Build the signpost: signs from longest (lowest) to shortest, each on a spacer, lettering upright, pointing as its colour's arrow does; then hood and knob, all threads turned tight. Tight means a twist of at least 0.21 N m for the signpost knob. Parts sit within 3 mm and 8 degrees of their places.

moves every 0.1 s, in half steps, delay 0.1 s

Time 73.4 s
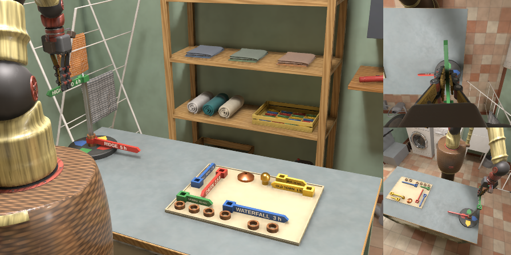C523 R379623644500600500409500542009e390501552

R502498497
hold
hold
R502504497
R502516497
R502540497
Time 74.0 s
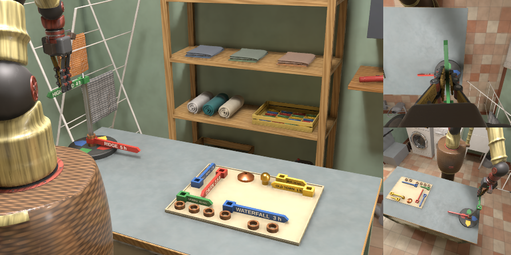C523 R380624644500600500409500542009e390502553

R502562497
R502582497
R502592497
R500596496
R500596496
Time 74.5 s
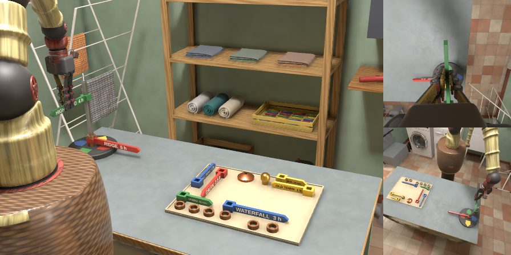C523 R380644644500600499409501542009e389510559

R500594496
R503596495
R503592495
R502586497
R500566496
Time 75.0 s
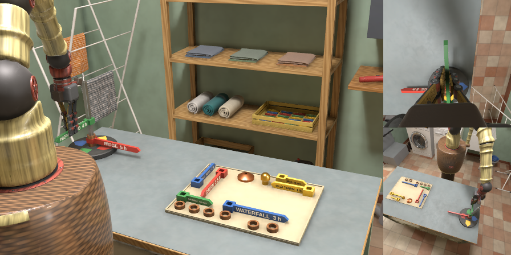C523 R380669644500600500409500542009e388525567

R500546496
R500522496
R503510495
R503502495
hold
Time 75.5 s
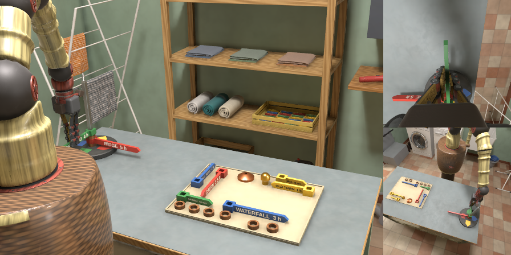C523 R380678644500600500409500542009e388533570

hold
R500496496
R500496496499500502521
hold
hold
hold
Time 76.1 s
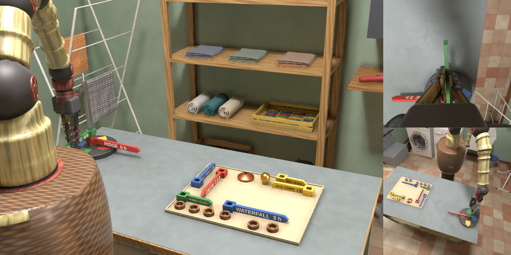C523 R380678644500600500409500542009e388533570

hold
hold
hold
hold
hold
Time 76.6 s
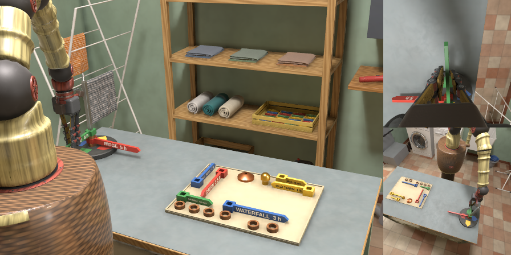C523 R379678644500600500409500542023e388533570

hold
hold
hold
R501486498
R505474496
R513458489500504500500
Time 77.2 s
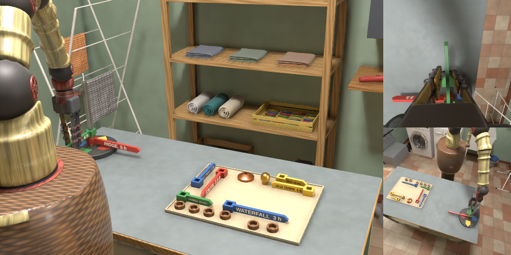C523 R379677644500600500409500542030e388533570

R530452476500508500500
R553454461500516500500
R574464444500522500503
R591478430500528500500
R601492422498530499504
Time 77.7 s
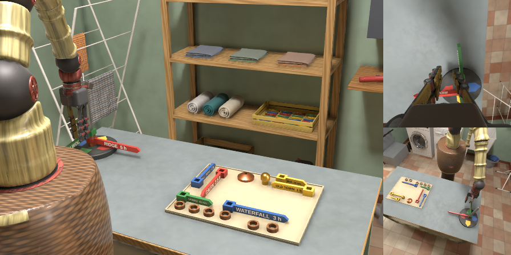C523 R391668635500600501415499553030e394522564

R605498418498532499500
R607500419498532499504
R607498419498532499500
R608500417498532499500
R608500417499532497500
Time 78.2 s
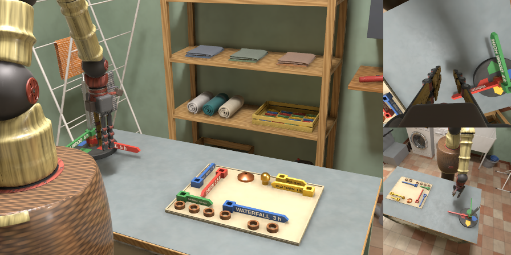C523 R418668615499600500433499575035e409513556

R606500416499532497503
R607498419498532499500
R607500419498532499500
R607500419498532499500
R607500419499532497500
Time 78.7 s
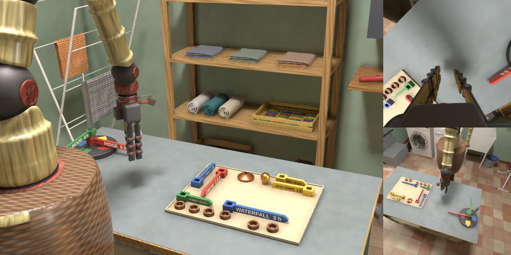C523 R446669594499600500457500590038e426509546

R607498419499532497500
R605500418498532499504
R607500419498532499500
R607500419499532497500
R607502419499532497500
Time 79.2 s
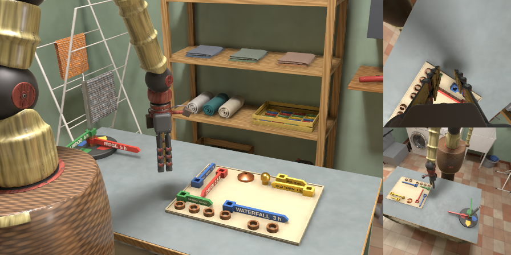C523 R473669573499600500485499599041e443508535

R604500419498532499500
R604500419498532499500
R604500419499532497503
R606500420499532497500
R606502420498530499500
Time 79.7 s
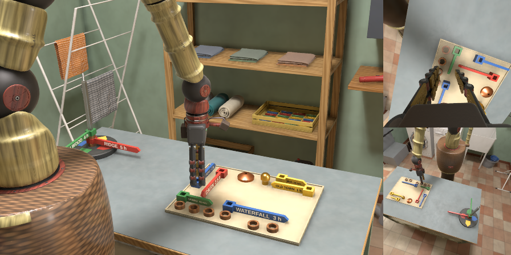C523 R501670553499600501513499599045e459509522

R602508423498526499500
R596512426498524496500
R585520434498518496500
R578526441499510497500
R568530451498504499500
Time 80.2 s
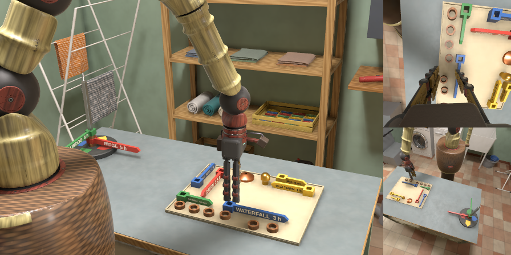C523 R525674534499600501533500594045e473515510

R554530459498502499500
R534522473
R521512484
R509502492
hold
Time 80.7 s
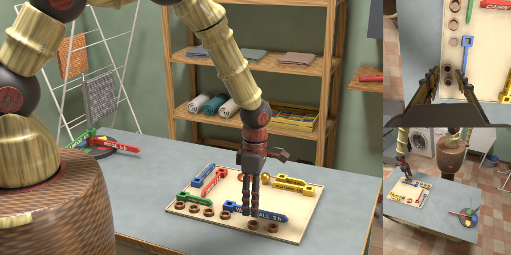C523 R536681526499600500535500594045e482524506

hold
hold
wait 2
R495496501
hold
hold
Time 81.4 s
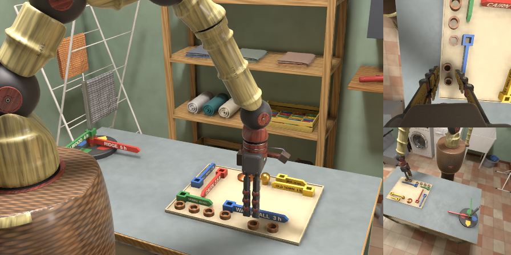C523 R536681526500600500534500594045e482524506

hold
R498504499
R497514501
R496530500
R496540500
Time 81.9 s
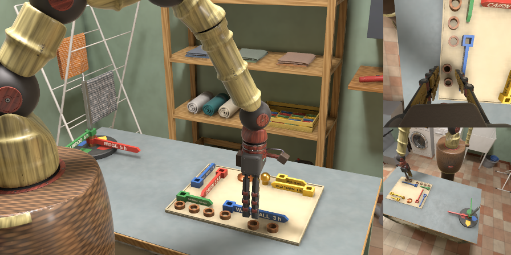C523 R536682527500600500534500594045e483525506

R496544500
R497540501
R498526499
R497514498
hold
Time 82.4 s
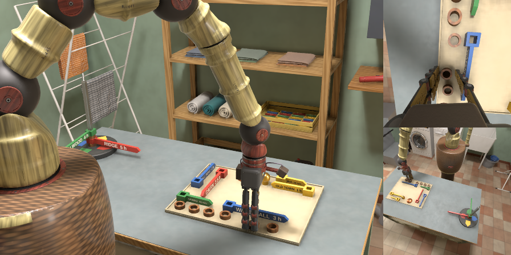C523 R535693527499600500534501594045e486533508

R497500498
hold
R497500498501500498485
hold
hold
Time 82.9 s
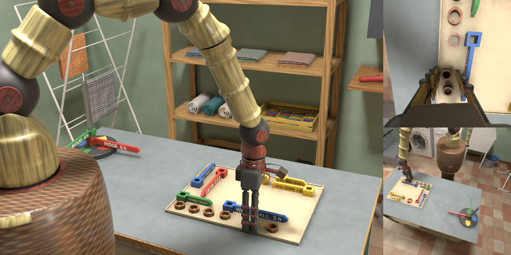C523 R535693527500600500535500594045e486534508

hold
hold
R498500499502500501500
R497500501
hold
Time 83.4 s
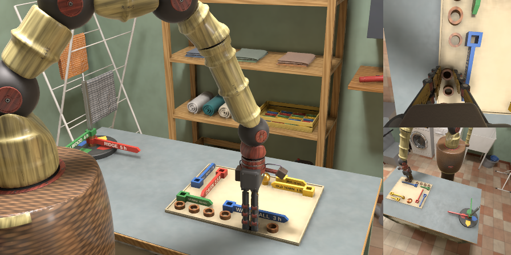C523 R535693527500600499535501594032e486534508

hold
hold
R497490498
R497476498
R496452502
R491432508
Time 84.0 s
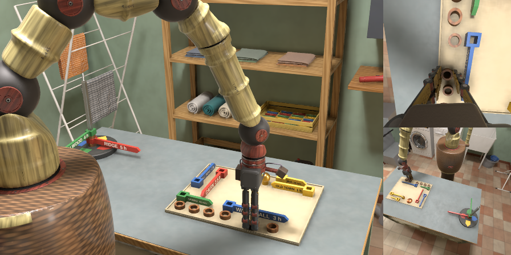C523 R535692527500600500535500594031e485532508

R480420526
R468418546
R455426573500502500500
R442434591
R432442602
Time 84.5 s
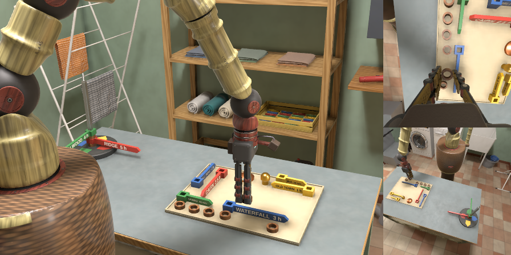C523 R530674536501600500535500594031e476518511

R432444606
R428446604
R426446603502502501500
R421446600
R418444598
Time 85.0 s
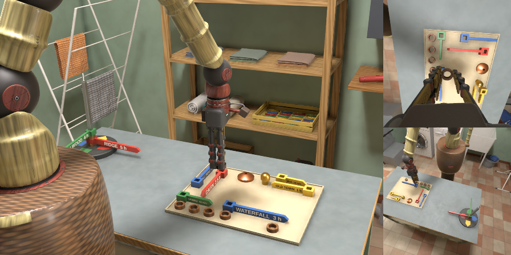C523 R512660563501600500536500593031e461508523

R414444596501502503500
R411444594
R407446589
R404444586
R404444583500502500500
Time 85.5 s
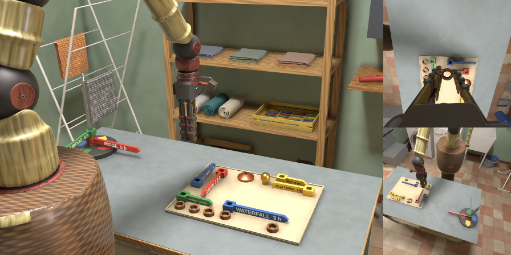C523 R490647588500600500537500593031e445501532

R400444581
R397446579
R397444579
R398444577502502501500
R398444577
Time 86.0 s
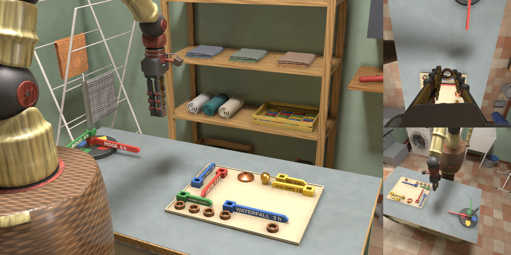C523 R465633609501600499538500592031e430496537

R397446574
R397446574
R398446577501502503500
R398446577
R399448575
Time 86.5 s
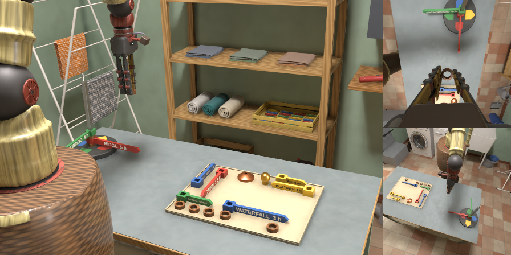C523 R439620628501600499540500592031e416494542

R399450575502502501500
R399456578
R398462580
R401472584
R403484585
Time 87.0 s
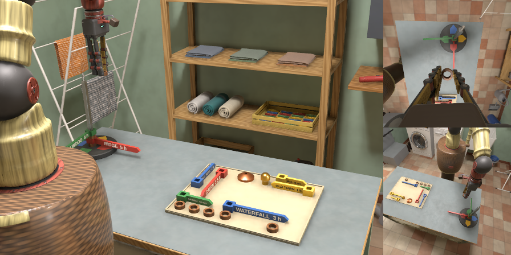C523 R412609649501600499541500591031e405499552

R412494581502502501500
R423502573
R442504556
R458504540
R475498523
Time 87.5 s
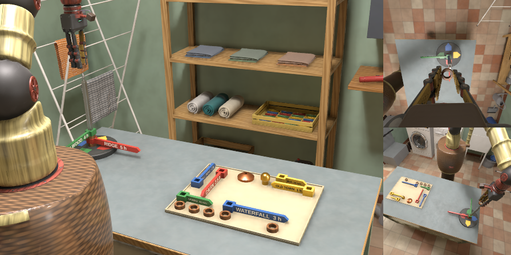C523 R390608669501600499542501591031e395514567

R487498511
hold
hold
hold
hold
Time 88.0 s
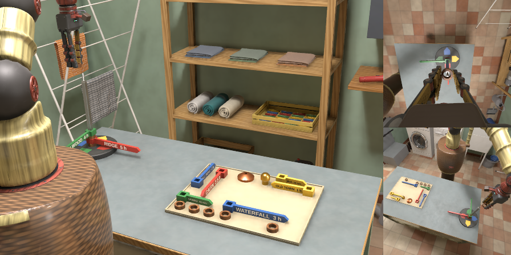C523 R386608673500600500542500591031e393518569

hold
R505496496
R506496494
hold
hold
hold
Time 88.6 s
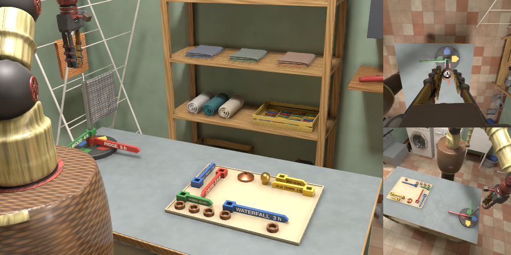C523 R386608673500600500542500591031e393517569

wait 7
R510502490
R519510488
R525522485
R524530486
R515536490
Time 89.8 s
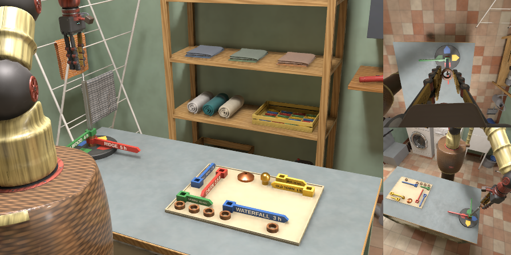C523 R389611672500600500542500591031e394516568

R506536494
R499526497
R500516496
hold
R503498495
